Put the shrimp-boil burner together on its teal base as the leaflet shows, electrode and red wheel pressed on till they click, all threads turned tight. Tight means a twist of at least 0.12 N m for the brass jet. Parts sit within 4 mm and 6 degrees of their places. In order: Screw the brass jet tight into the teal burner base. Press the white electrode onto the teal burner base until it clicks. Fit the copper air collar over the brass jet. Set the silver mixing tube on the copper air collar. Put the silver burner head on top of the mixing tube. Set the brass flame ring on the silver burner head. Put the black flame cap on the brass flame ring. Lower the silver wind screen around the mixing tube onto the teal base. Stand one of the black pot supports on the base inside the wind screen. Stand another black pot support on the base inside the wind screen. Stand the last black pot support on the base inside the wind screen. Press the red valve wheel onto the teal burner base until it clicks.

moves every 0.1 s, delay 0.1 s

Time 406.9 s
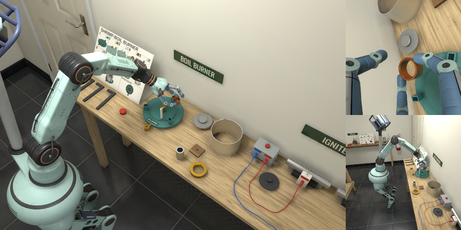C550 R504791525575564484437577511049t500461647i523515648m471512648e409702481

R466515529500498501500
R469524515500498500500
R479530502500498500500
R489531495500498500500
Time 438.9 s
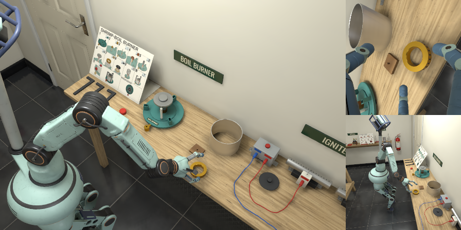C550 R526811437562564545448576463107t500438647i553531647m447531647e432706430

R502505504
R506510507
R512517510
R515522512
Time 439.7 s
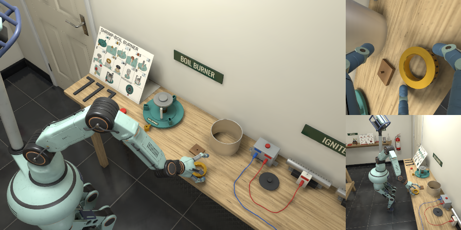C550 R534823444562565545448576462107t500438647i553531647m447531647e441716432

R502504501
hold
hold
Ri487493500m503499500
Rm518490499
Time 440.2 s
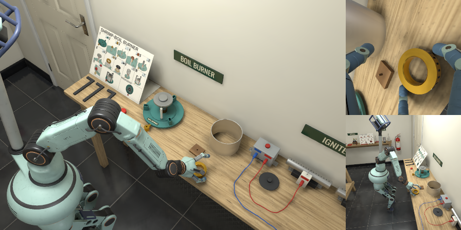C550 R535824444562564545448576463107t500438647i553530647m447530647e442717432

Rm520489499
Ri490495499m510494499
Ri486493499m511494499
Ri481492497m514494498
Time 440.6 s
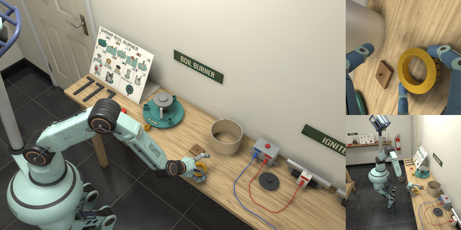C550 R535824444562564545448576462094t500438647i546525647m455524647e442717432

Ri477491496m518494497
Ri474491495m521494496
R500498500i472492495m525494496
Ri472493494m529495495
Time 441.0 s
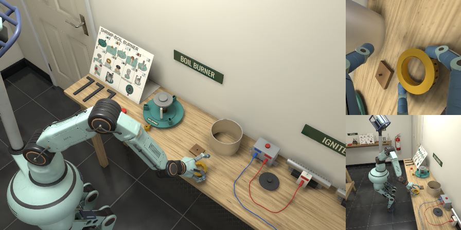C550 R535824444562564545448576463092t500438647i543523647m455524647e442717432

hold
hold
hold
hold
R499498499
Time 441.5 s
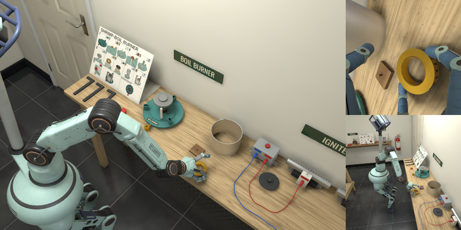C550 R535824444562564545448577463092t500438647i544523647m455524647e442717432

hold
R499498500
hold
hold
R499490500
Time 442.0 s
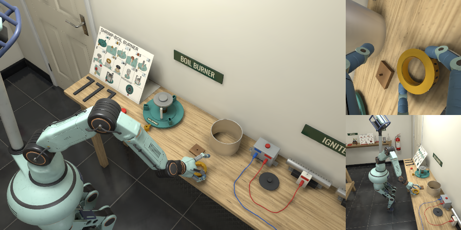C550 R535824444562564545448577463092t500438647i544523647m455525647e442717432

R498481502
R494472511500499500500
R488467522500497500500
R483467532501495500500
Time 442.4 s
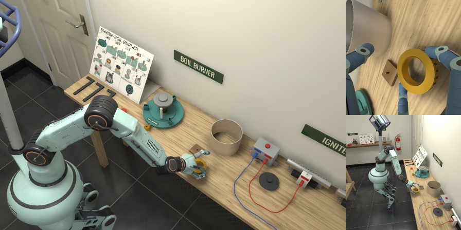C550 R533815447561564546448577462092t500438647i544523647m455525647e436709435

R480469539501494500500
R480471541500495500500
R479472543500494500500
R479475543501494500500
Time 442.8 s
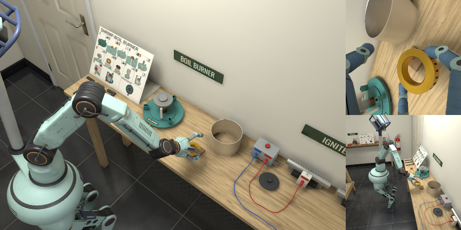C550 R525802464558564551452577459092t500438647i544523647m455525647e426700442

R479476544501494501500
R478478544500493501500
R478479545500493500500
R478481546501493500500
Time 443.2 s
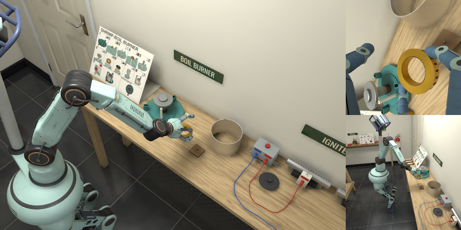C550 R515792484553564556455577454092t500438647i544523647m455525647e416694449

R478482546501493500500
R477484545501494501500
R477487545501494501500
R477489547501493500500
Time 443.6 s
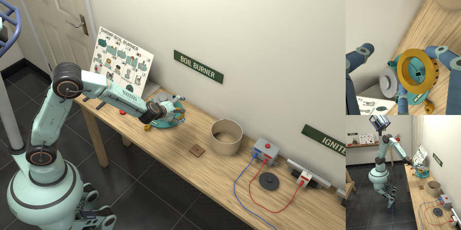C550 R506786504547563561459577451092t500438647i544523647m455525647e409691453

R477491548500494500500
R477493548500495500500
R477496546501495500500
R481504536501496500500
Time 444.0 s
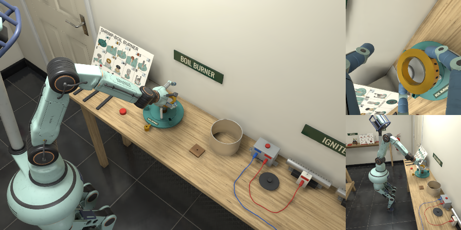C550 R495783525542563565464577448092t500438647i544523647m455525647e405690458

R487511525500497501500
R494513513
R498510504
R499506499
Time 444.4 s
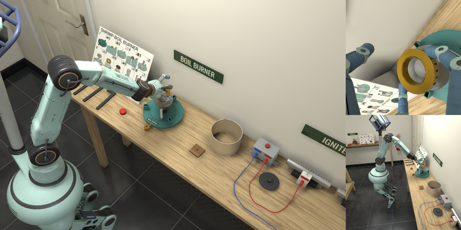C550 R491787535539563567465577447092t500438647i544523647m455525647e407692462

hold
R500499499
hold
hold
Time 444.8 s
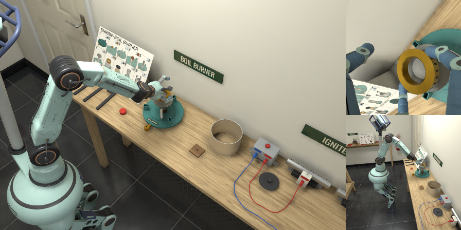C550 R491788534539563567465577447092t500438647i544523647m455525647e407692462

R501500499500500501500
R502502500499500502500
R501504500499500502500
R500504500
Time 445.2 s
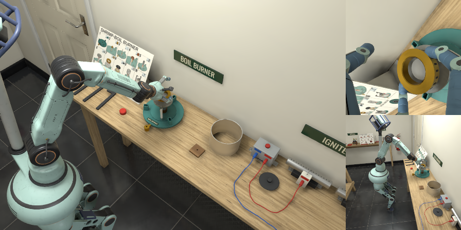C550 R491790534538565566463576447092t500438647i544523647m455525647e408693462

R500504499500500501500
R500504499
R499503500
R499502500
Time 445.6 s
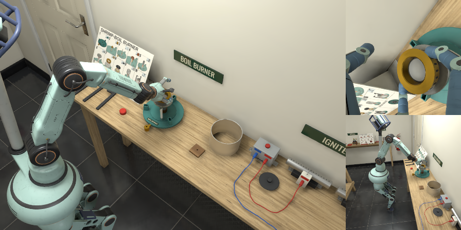C550 R492792534537565566463576447092t500438647i544523647m455525647e410694463

R499502499
R499502499
R499502499
R499502500
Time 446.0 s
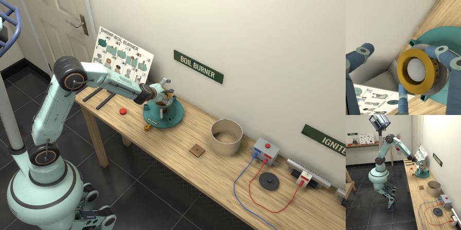C550 R491793534537565566463576447092t500438647i544523647m455525647e410694463

R499502500
R499502499
hold
hold
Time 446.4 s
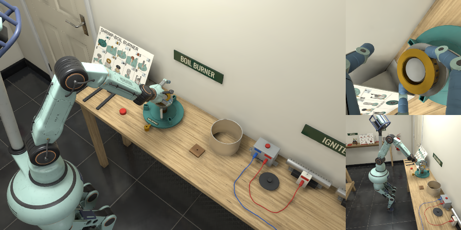C550 R491794534537565566463576447092t500438647i544523647m455525647e411694463

R500499500
hold
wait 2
R499500499
hold
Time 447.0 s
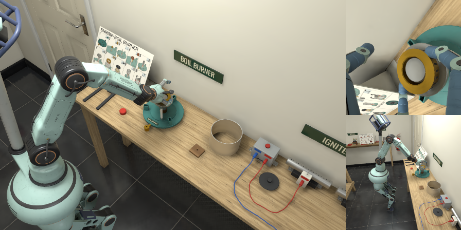C550 R491794534537565566463576447092t500438647i544523647m455525647e411694463

hold
hold
R500501500i497500500m504499500
Ri499500500m501500500
Rt500499500i500501500m499501500
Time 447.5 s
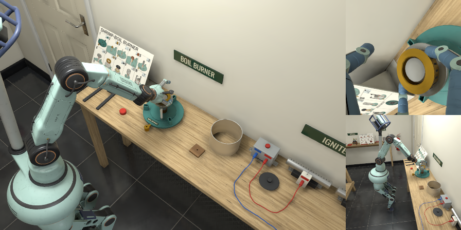C550 R491795534537565566463576447093t500438647i545523647m454524647e411695463

Rt500496500i501502500m498502500
Rt500494500i503503500m497503500
Rt500496500i511509500m491507500
Rt500501500m493506500
Rt500503500i506505500
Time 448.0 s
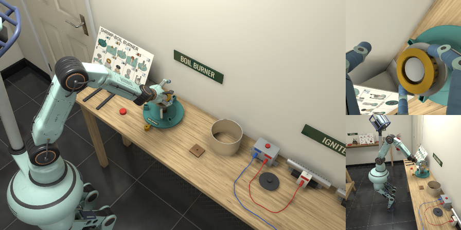C550 R491795534537565566463576447107t500433647i551527647m448529647e411695463

Rt500503500i503505500
Ri500501500
Ri499501500
hold
hold
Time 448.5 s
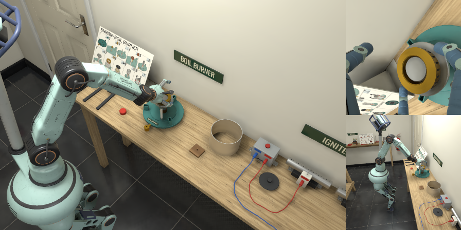C550 R491795534537565566463576446111t500437647i555531647m445532647e411695463

R497490496t500498500i501502500m498501500
R495481493499498499500
R496483494497491495500
R499491497494483491500
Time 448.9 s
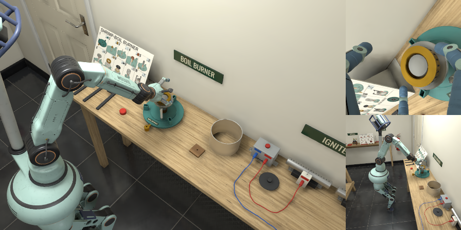C550 R490789532536565567469576443114t500435647i556533647m444533647e408692461

R501496498492479488500i501500500
R501498498492478487500
R500498499492478488500
R500498500492477488500
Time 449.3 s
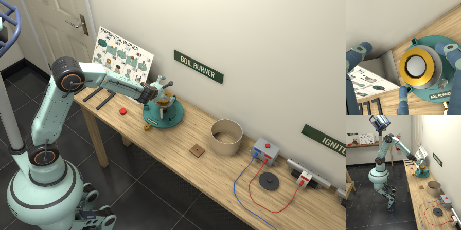C550 R489788532525568569503571430115t500435647i557533647m444533647e410693460

R501498500493478488500
R501497500493478488500
R500497500492477488500
R500498500492477488500
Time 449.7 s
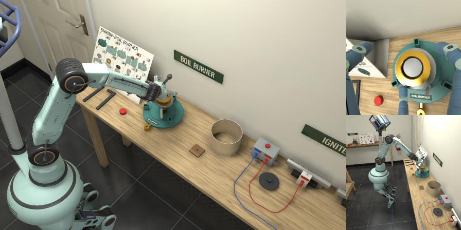C550 R489787532514572568540559430115t500435647i557533647m444533647e412695461

R501498500492477488500
R501498500492478489500
R500498500492477489500
R500498500492477489500
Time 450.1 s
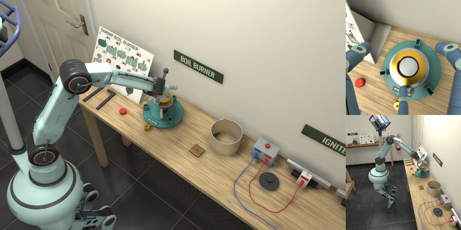C550 R489786531504578563571541443115t500435647i557533647m444533647e415697462

R500498500492477489500
R500498501492478490500
R500498501491477490500
R501498501491477490500
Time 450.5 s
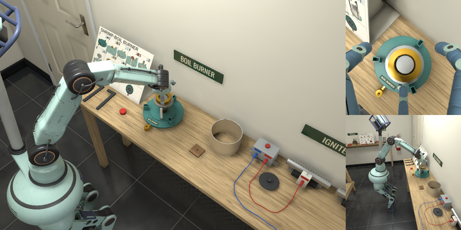C550 R489785531497585553592523469115t500435647i557533647m444533647e418699464

R501497501491477490500
R500498501491477491500
R500498502490477491500
R500498502489477491500
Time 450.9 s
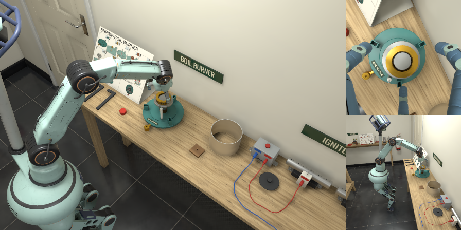C550 R489785531494592539600506501115t500435647i557533647m444533647e419702468

R500498502489477492500
R500497502489477492500
R500498502489477493500
R501498503488478493500
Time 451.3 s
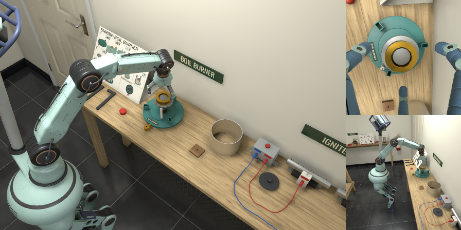C550 R489784531494598521593498536115t500435647i557533647m444533647e421705473

R501500503488478493500
R500502503487479494500
R500505502490484496500
R500509502493490498500
